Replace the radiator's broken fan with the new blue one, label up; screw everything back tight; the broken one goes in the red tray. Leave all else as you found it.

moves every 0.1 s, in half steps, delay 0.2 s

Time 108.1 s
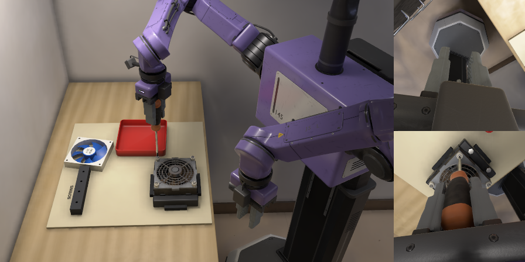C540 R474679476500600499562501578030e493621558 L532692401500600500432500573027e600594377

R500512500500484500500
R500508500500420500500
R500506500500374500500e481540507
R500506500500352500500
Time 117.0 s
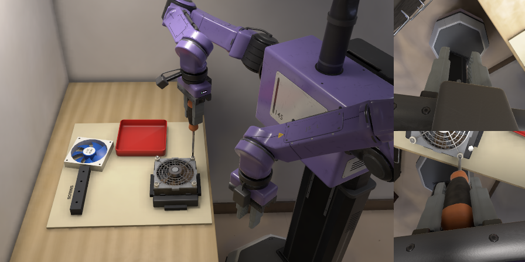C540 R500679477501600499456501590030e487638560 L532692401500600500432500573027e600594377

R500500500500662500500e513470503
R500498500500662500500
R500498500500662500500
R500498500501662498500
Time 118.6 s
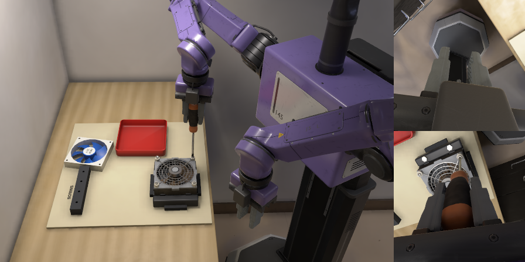C540 R500681477499600500600501494030e493624561 L532692401500600500432500573027e600594377

R502504501500334497500
R502504501500334500500
R502504501500336500500e485538496
R502504501500336500500
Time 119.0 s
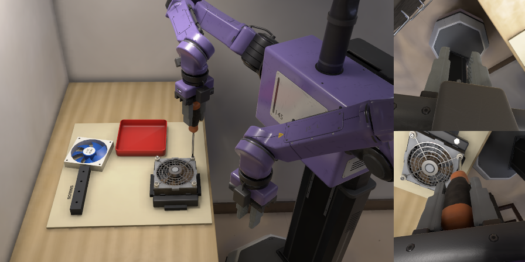C540 R500681477499600499571501571030e491630561 L532692401500600500432500573027e600594377

R500504500501336498500
R500504500500334497500
R500504500500334497500e485538493
R500504500498334499500
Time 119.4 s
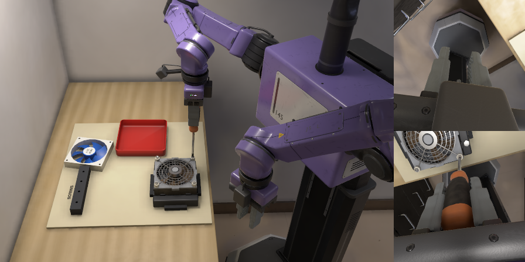C540 R500681477500600500494500600030e489635560 L532692401500600500432500573027e600594377

R502504501498334499500
R502504501498336499500e488540492
R500504500498336499500
R500504500498336499500
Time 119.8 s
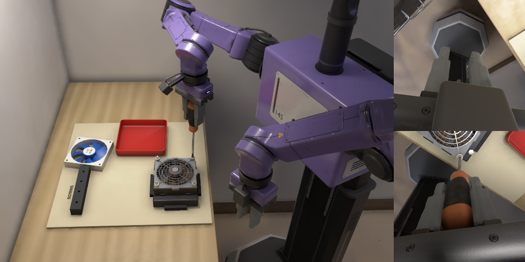C540 R500681477501600500420500560030e487639559 L532692401500600500432500573027e600594377

R500504500500334497500e488544490
R500504500498342499500
R500504500498382499500
R500504500498428499500
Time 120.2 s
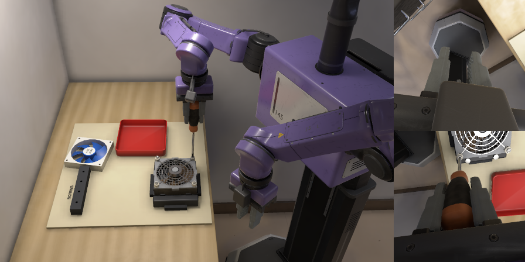C540 R500681477500600501402500479030e485645557 L532692401500600500432500573027e600594377

hold
hold
hold
hold
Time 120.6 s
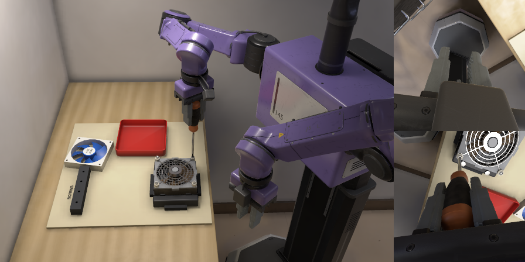C540 R500681478500600501418500442030e484648556 L532692401500600500432500573027e600594377

R501504498501452498500
R501504498501412498500
R501498498500408497500
R500492500498446499500
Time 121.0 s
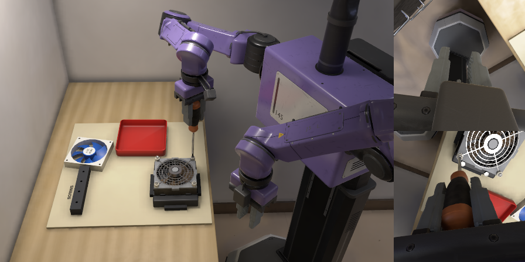C540 R500681477500600501424500435030e484649556 L532692401500600500432500573027e600594377

R502490501498520499500e502494504
R502490501498584499500e505480512
R502494501500630500500e508468512
R500498500500652500500
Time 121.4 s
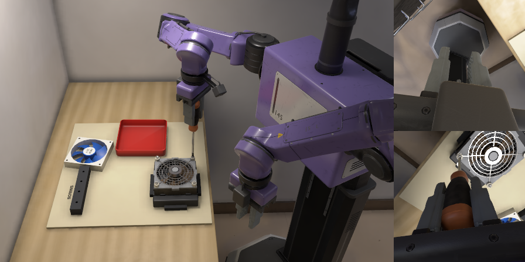C540 R500680477500600501441501419030e483650555 L532692401500600500432500573027e601594377

R500498500500660500500
R500500500500662500500e512464513
R501498498500662500500
R501500498500662500500
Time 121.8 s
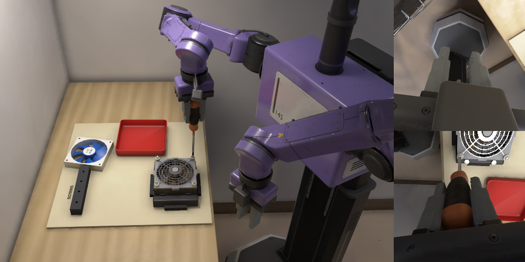C540 R500679477501600501401501484030e485645557 L532692401500600500432500573027e600594377

R501498498500662500500
R500498500500662500500e514468509
R500498500502662501500
R500500500502662501500
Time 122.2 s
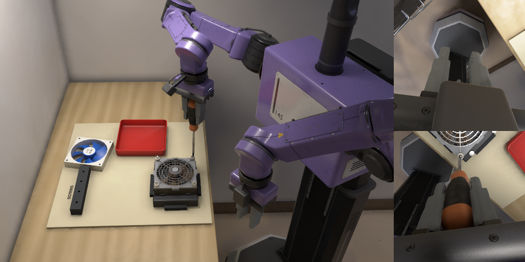C540 R500679477501600500423501564030e487639559 L532692401500600500432500573027e601594377

R500500500500662500500e513470506
R500500500500662500500
R500498500500662500500
R500498500500662500500e515468504
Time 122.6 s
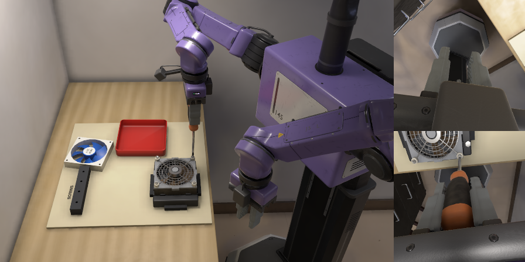C540 R500679477500600499497501600030e489634560 L532692401500600500432500573027e600594377

R500498500500662500500
R500500500500662500500
R500500500500662500500e517464501
R500500500500662500500
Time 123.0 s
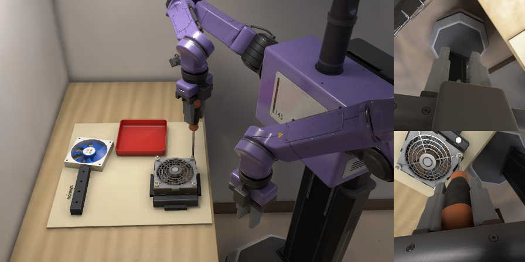C540 R500679477500600499574501568030e491630561 L532692401500600500432500573027e600594377

R500498500500662500500e518464500
R500500500500656500500
R500506500500616500500
R500512500500562500500
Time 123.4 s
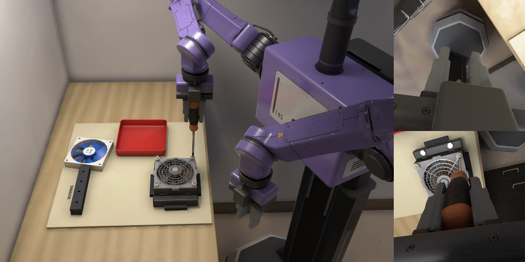C540 R500679477499600500599501489030e494624561 L532692401500600500432500573027e600594377

R500512500500482500500
R500508500500414500500e484530500
R500506500500368497500e479542503
R500504500500346497500
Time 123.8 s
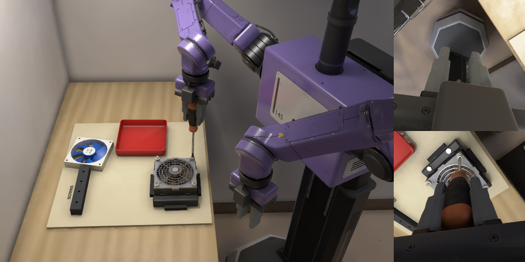C540 R500680477498600500591502459030e495620561 L532692401500600500432500573027e600594377

R500504500500338497500
R502504501498336499500e482542500
R502504501500336500500
R502504501500336500500
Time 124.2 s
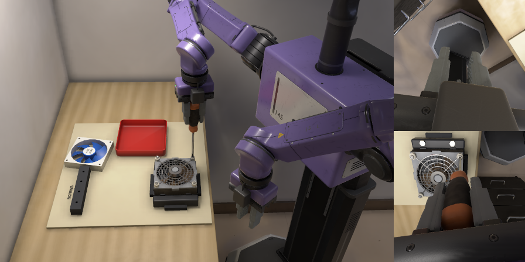C540 R500680477499600500594501535030e493626561 L532692401500600500432500573027e600594377

R502504501500336500500e484540497
R500504500500334500500
R500504500500334500500
R500504500498334499500
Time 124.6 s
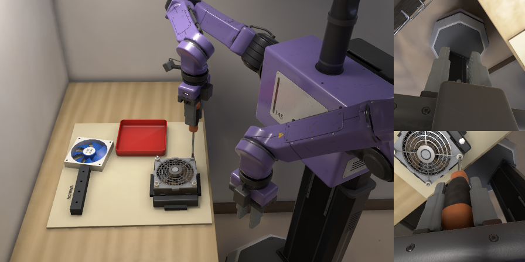C540 R500680477500600499536501593030e490631561 L532692401500600500432500573027e600594377

R500504500498336499500e487538494
R500504500498336499500
R500504500498336499500
R500504500498334499500e486542491
